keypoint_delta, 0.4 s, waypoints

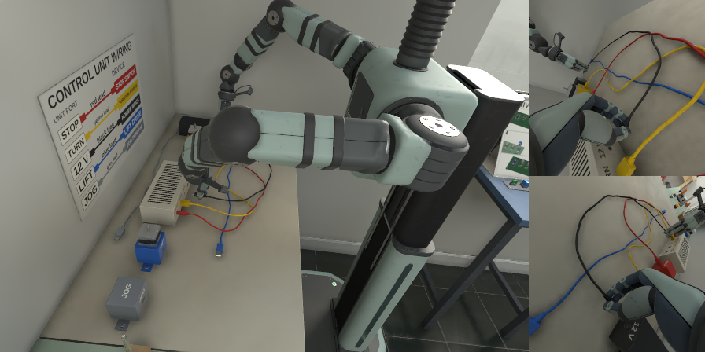R -81 618 1072, -9 95 31, -3 31 -95, 6, tips 13 31 104, 20 48 105, 5 50 105, -8 36 47. L -114 625 692, -14 99 0, -16 -2 -99, 6, tips 13 -29 104, 20 -48 106, 5 -48 105, -8 -36 47. Base. Camera 660, 7 61 79, 99 -11 0

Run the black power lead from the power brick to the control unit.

R500500500499502495499499506t501518493i498491496m500491496r500500500 L487504501500500507498500494t501486495i499507497m500507497r500500500 B500500500
